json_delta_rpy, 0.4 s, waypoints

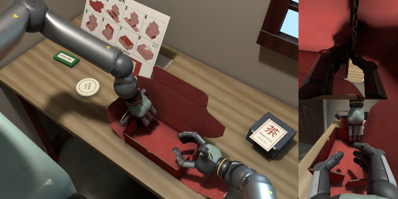R 527 -82 93, 1 97 -26, 94 8 34, 24, tips 0 -21 145, 23 21 147, 0 21 147, -23 21 147. L 568 107 40, 29 -7 -96, 0 100 -7, 0, tips 0 9 145, 23 -8 146, 0 -6 147, -23 -6 147. Base. Camera 66 -349 990, 47 41 -78, 65 -76 -1

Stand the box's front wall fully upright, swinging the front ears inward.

{"right": {"position": {"x": 13.9, "y": -0.3, "z": -15.8}, "rotation": {"roll": 0.9, "pitch": 7.4, "yaw": -1.9}, "grip": 0.16, "thumb": {"thumb_x": 0.0, "thumb_y": 3.2, "thumb_z": -1.0}, "index": {"index_x": 0.0, "index_y": -2.0, "index_z": -0.5}, "middle": {"middle_x": 0.0, "middle_y": -2.1, "middle_z": -0.5}, "ring": {"ring_x": 0.0, "ring_y": -2.0, "ring_z": -0.5}}, "left": {"position": {"x": -1.3, "y": -0.8, "z": -4.7}, "rotation": {"roll": 0.1, "pitch": 0.7, "yaw": -0.4}, "thumb": {"thumb_x": 0.0, "thumb_y": -11.8, "thumb_z": -5.4}, "index": {"index_x": 0.0, "index_y": 9.3, "index_z": -4.1}, "middle": {"middle_x": 0.0, "middle_y": 10.5, "middle_z": -4.5}, "ring": {"ring_x": 0.0, "ring_y": 3.0, "ring_z": -1.5}}, "base": {"forward": 0.1, "left": -0.1, "turn_left": 0.0}}
